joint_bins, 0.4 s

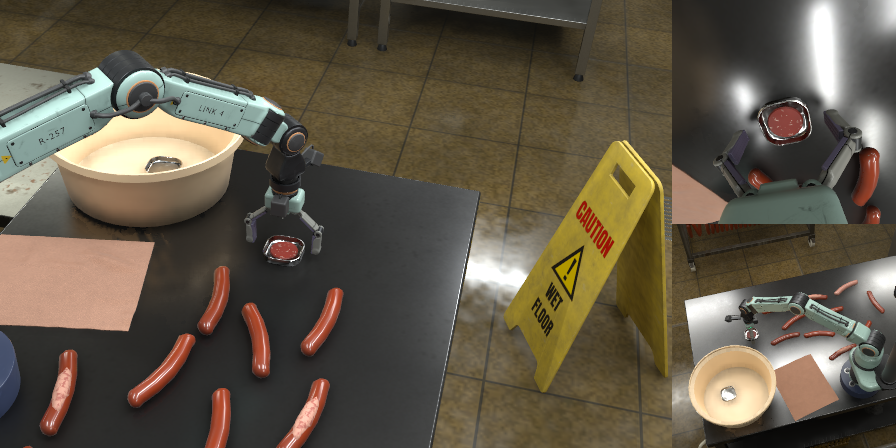R joints 40 70 1 59 2 52 -42, 391 -329 16, 0 0 -100, 0 -100 0, 90. Camera -684 -618 906, 78 15 -60, 23 -97 5

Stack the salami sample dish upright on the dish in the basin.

128 128 128 128 128 128 128 144
